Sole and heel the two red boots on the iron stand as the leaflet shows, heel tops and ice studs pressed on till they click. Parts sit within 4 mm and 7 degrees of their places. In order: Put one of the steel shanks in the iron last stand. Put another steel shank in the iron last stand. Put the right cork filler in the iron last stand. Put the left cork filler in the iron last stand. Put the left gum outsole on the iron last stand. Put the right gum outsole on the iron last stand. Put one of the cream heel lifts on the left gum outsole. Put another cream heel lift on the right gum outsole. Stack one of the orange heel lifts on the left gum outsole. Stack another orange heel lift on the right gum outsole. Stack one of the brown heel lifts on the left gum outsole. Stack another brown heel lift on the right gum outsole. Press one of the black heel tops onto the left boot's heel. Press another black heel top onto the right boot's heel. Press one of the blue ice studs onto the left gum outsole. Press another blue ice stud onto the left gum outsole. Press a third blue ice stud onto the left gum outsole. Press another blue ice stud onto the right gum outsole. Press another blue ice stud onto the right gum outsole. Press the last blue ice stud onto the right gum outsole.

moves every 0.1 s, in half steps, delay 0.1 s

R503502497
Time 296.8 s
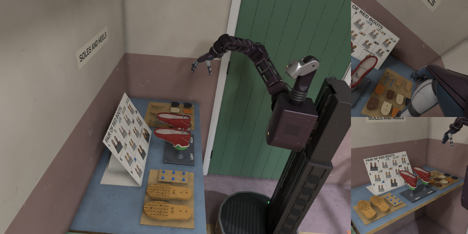C534 R546634561500600500404500528081t513490603i518589604m503590605r489590602l476588586e625610585

Rm500499500
R502500496i498500500m500484499r500491501l500498501
Ri496500500m500463488r500464495l502480506
Ri496500500m501452468r502446473l505455497
Ri497500500m502463463r502456456l506448473
Rm502483472l504466460
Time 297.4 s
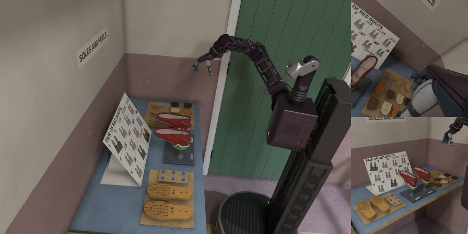C534 R546634561500600500404500528069t513490603i514589604m504553594r489555597l478567591e625610585

hold
Rm500499495l500500487
Rt500501500i500499500m500500496r500500495l500501495
Rt500508501i499491500
Rt500512496i500487494
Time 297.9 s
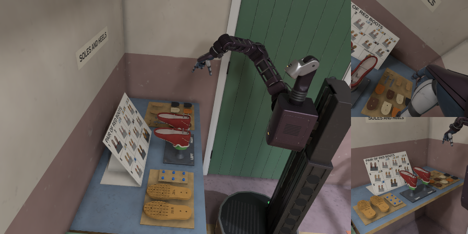C534 R546634561500600500404500528060t513489603i513589604m505536565r491533559l482532552e625610585

R502500496t500514490i500488491r500500499e503498500
Rt500507493i500495494
Rt500504494i500498495
Rt500503499i500496499
Rt500508499i501491498m500500498r500501498l501500499
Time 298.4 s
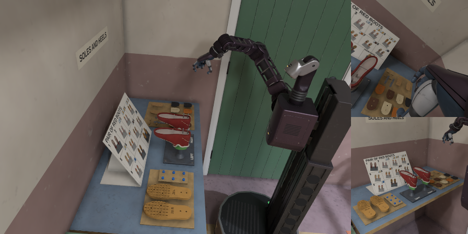C534 R546634560500600500404500528038t513505596i513574597m505536563r491533555l482533550e626609585

Rt500500498i500500499m499500500r500501500l501500500
Rm500500501
R505500493m500500501r500500501
hold
hold
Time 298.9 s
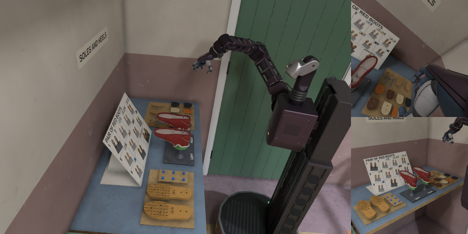C534 R546634560500600500404500528035t513506594i513572595m505536563r491534555l482533550e626609585

hold
hold
R503490497e498496504
R502474496e498480504
R502458496e498466504
R502452496e497462503
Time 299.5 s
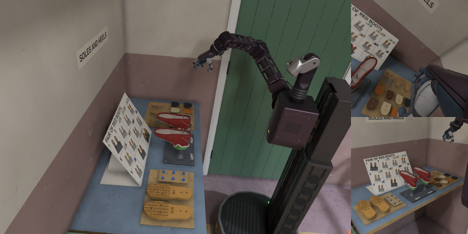C534 R546630560500600500404500528036t513506594i513572595m505536563r492534555l483533550e626606585

R503452497e497462503
R503456497e498464504
R502466496e500466506
R502482496e500480508
hold
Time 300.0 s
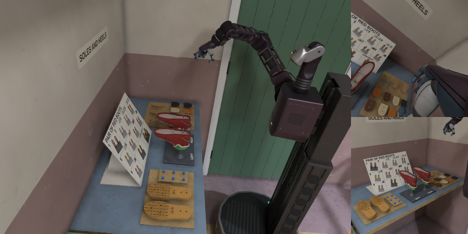C534 R546618560500600500404500528036t513506594i513572595m505536563r492534555l483533550e626594585

hold
hold
hold
hold
B504498503
B514494511
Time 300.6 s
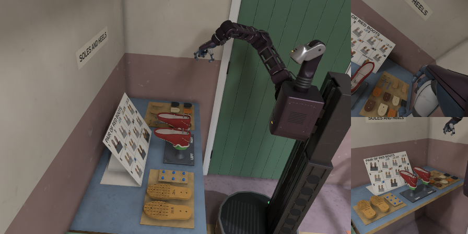C534 R546618560500600500404500528036t513506594i513572595m505536563r492534555l483533550e626593585

B528489521
B541485530
B550482537
B553481540
B554481541
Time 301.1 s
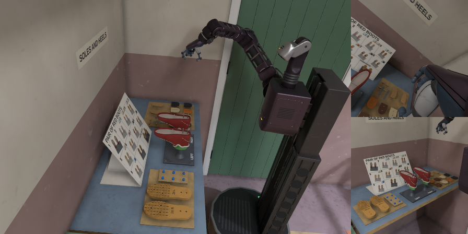C534 R526618562500600499402500520036t513506594i513572595m505536563r492534555l483533550e602593592

B550482538
B542485532
B531488524
B518493513
hold
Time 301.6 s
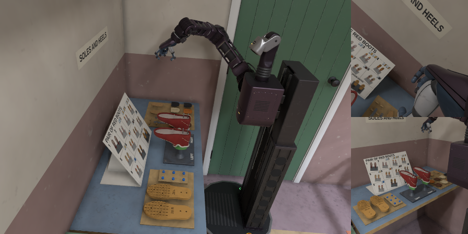C534 R494619558501600500400501507036t513506594i513572595m505536563r492534555l483533550e566592597

hold
hold
hold
hold
hold
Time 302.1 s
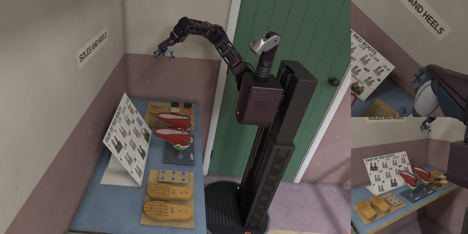C534 R494618557500600500400500506036t513506594i513572595m505536563r492534555l483533550e564593597

hold
hold
hold
R502504493496500498500
R504506483489502497500
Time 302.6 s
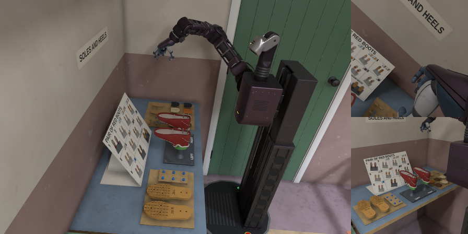C534 R493618557500600500400500506036t513506594i513572595m505536563r492534555l483533550e564593597

R505510473482502495500
R507512463472502490500e509514519
R510512455464506487500e510514520
R514508444455508484500e506518521
R515506437447510478500e505522523
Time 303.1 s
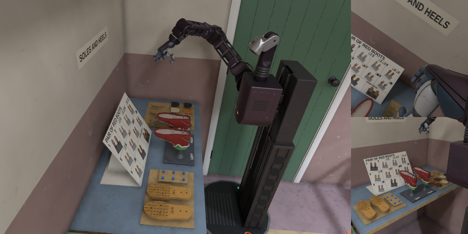C534 R495620549507597479401509508036t513506594i513572595m505536563r492534555l483533550e563594598

R516500431440514473500e505524523
R517492427432518467500e505526523
R517478427425522460500e505528526
R513466431421526453500e505528526
R505456438416530444500e503530524
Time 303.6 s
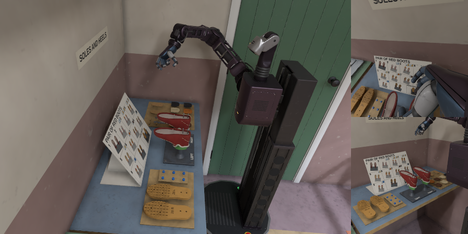C534 R500618529522565427409541508036t513506594i513572595m505536563r492534555l482533550e561597599

R496444449414534436500e503532524
R485436463413538426500e502534526
R471434480410538417500e502536526
R456438500408538408500e505534526
R441448519406540401500e505536526
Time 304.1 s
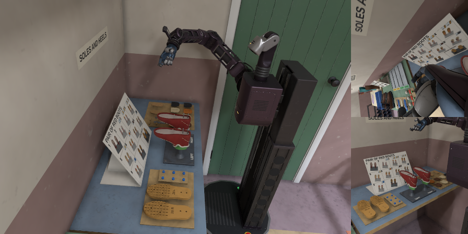C534 R497599517506479402451585479036t513506594i513572595m505536563r492534555l482533550e559602600

R429466535405538394500e505538526
R420488549407536390500e503538524
R417512560406534383500e505536523
R419540566406532383500e506538524
R429566565409532383500e508534523
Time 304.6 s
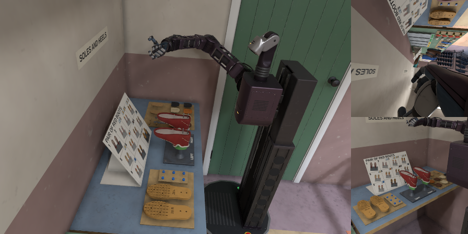C534 R474591529429446455512553416036t513506594i513572595m505536563r492534555l482533550e557609603

R441590560410530382500e509530522
R460608548411530383500
R480622537414530383500e512526519
R500638533413534379500e513526520
R518652538422542376500
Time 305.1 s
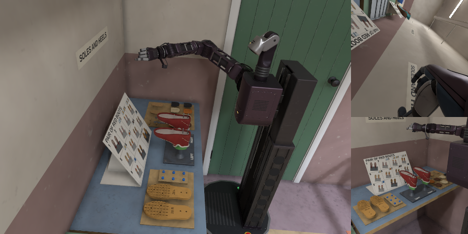C534 R459619546405532495491461408036t513506594i513572595m505536563r492534555l482533550e556617605

R533654548442550387500
R543640558466554404500e520534525
R548620567482552421500e520538525
R551606570492552432500e522534524
R554590567498550442500e519532521
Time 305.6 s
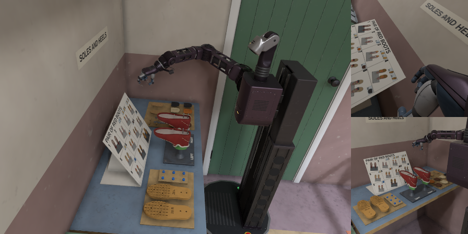C534 R469659562470595493416470454036t513506594i513572595m505536563r492534555l482533550e558624609

R554574562502546449500e520526519
R551562556503544456500e518522516
R548550549504540463500e516522515
R544540541507534469500e514516512
R537530531507528475500e516512512
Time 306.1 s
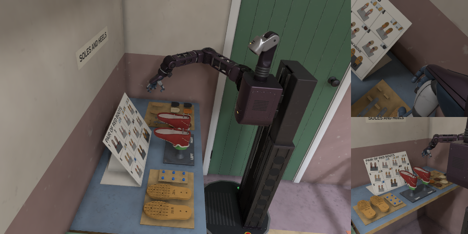C534 R484679580514599495401513496036t513506594i513572595m505536563r492534555l482533550e561630612

R530522524505522482500e516512512
R521514516503516486500e515510511
R514508509503510492500
hold
hold
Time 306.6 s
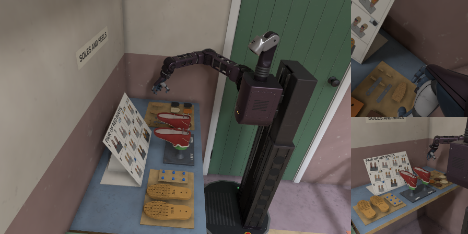C534 R492684586529596495406529516036t513506594i513572595m505536563r492534555l482533550e562631613

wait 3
R500502497
hold
hold
R502500496
hold
hold
R502514496
R503530497
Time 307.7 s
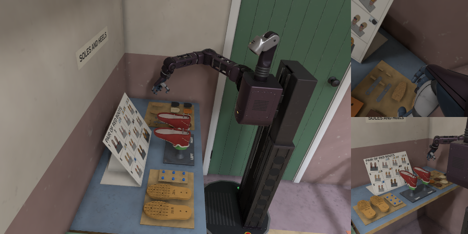C534 R492685586529596495406529516036t513506594i513572595m505536563r492534555l482533550e561631612

R503548497
R503564497
R503578497
R503584497
R503582497
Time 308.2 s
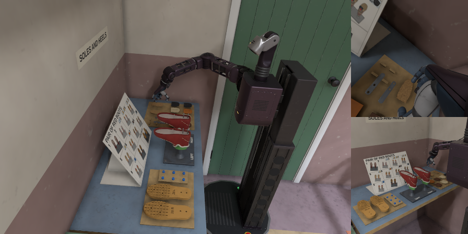C534 R492701586529596495406529516036t513506594i513572595m505536563r492534555l482533550e561637612

R502572496
R503556494e497520497
R503540497
R503522497500500500500
hold
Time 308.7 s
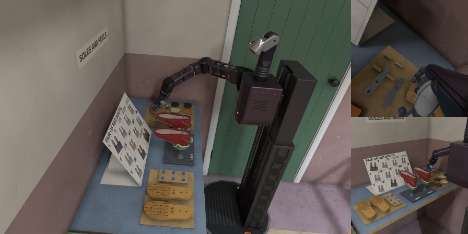C534 R492717586529596495406529516036t513506594i513572595m505536563r492534555l482533550e559644610

hold
hold
R499516484500498500500
R500532473
R499540479
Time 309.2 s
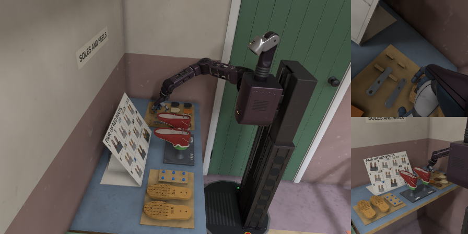C534 R492720584529595495406530515036t513506594i513572595m505536563r492534555l482533550e558645609

R502538490
R503528497
R504516499
R513508502
R524506508
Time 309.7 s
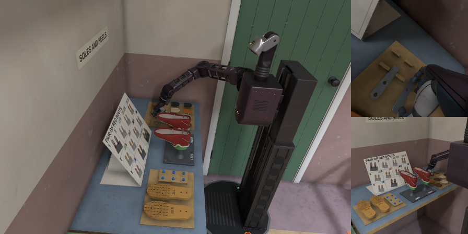C534 R492726583529596495406529515036t513506594i513572594m505536563r492534555l482533550e556649607

R532506511
R531504513i499501501
R522496507i499501502
R511488500
R504484499500506500500i500501501
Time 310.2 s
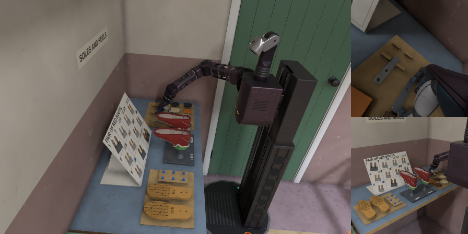C534 R498726586529596496406529515036t513506594i512573595m505536563r492534555l482533550e561648611

R503484497501514501500t500504498i501494496
R503488497501524504500t501512497i502488496
R503494497503532506500t501513497
R503496497503536506500i501491499
R504496496503538506500t500503499e507498505
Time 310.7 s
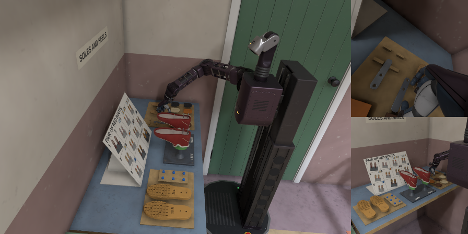C534 R498722586524597491410526534020t514517591i514562592m505536563r492534555l482533550e562648612

R506496497504538507500i500496500
R506496497505536506500t500499500
R504496496505538506500t500502500i500498500
R504496496505538506500i500499500
R506496497504538504500t500504499i501494498m500500499r500500499
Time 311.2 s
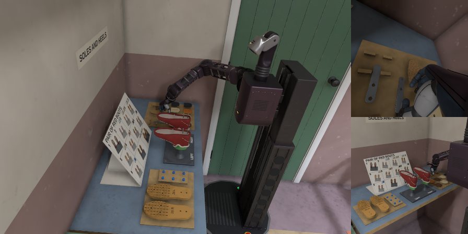C534 R498721586514598488426519565015t514519590i514557592m505536562r492534555l482533550e561648611

R506496497504538504500t500502500i500499500m500501500r500499500e494494497
R504496496507536505500t501504499i501496498m500500499r500500499e485480492
R504496496508536503500t501501501i500503501m500500501r500500501e482478489
R504496496507538502500e479476486
R503496497506538503500i499503501e477472483
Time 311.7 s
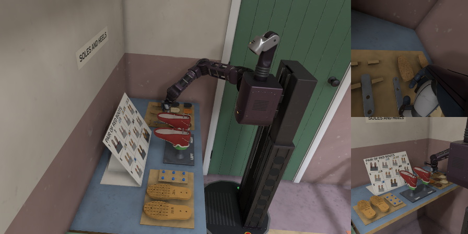C534 R499720585506599490453512587010t515523590i515555591m505537562r492534555l482533550e556646608

R503496497507538502500e478478482
R504496496507538502500e478476479
R504496496507538502500e473466473
R504494496508538500500
R503494497508538500500
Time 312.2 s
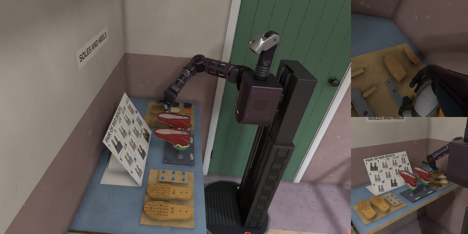C534 R500719585501600493483507598012t515523591i514557592m505537563r492534556l483533550e547638599

R503496497508536500500
R503496497507530499500e480474469
R504496496504524499500
R503496497e500494500
R503500497501504499500e504494504
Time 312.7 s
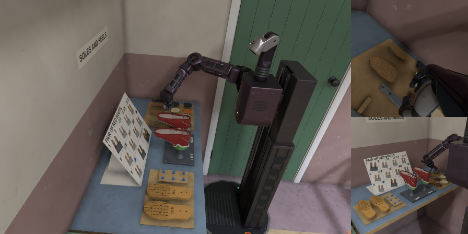C534 R500717585500600500515500599012t515523591i514557592m505537563r492534556l483533550e540632590

Re505502509
hold
R501500499
hold
hold
R496514498500502500500
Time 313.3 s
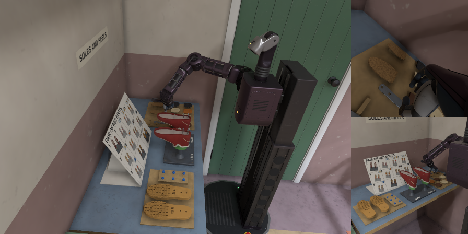C534 R500717585501600500516500599012t515523591i514557592m505537563r492534556l483533550e539631589

R489528500500504500500
R486542499500504500500
R487546501499504501500
R493540501
R499528499
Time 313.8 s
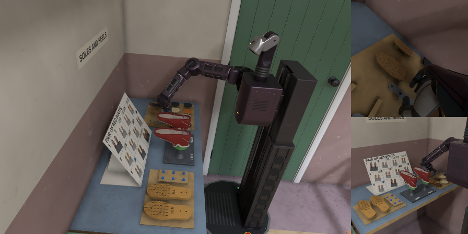C534 R497726586501600500519500598012t515523591i514557592m505537563r492534556l483533550e538638586

R500518497501500501500
R500512497
hold
R503502497
Rt500505499i501495500
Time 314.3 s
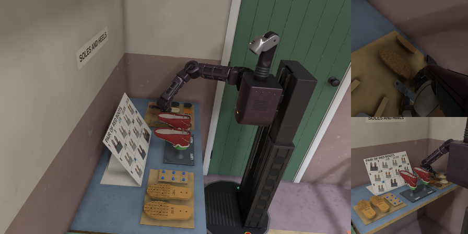C534 R497730586500600500519500598012t515523591i514557591m505537563r492534556l483533550e537642584

hold
Rt500505500
Rt500502500i500495500
Rt500499500i500495500
Rt500498499i500499499m500500499r500500499
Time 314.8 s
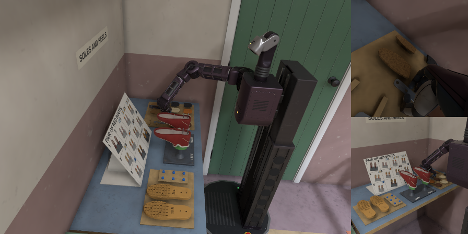C534 R497730586500600500519500598005t515527591i515552592m505537563r492534556l483533550e537642584

Rt500502498i501497498m500500497r500500497l500500498
Ri500499498
Rt500504499i500496499m500500497l500500498
Rm500500497r500500498l500500498
Rr500500498
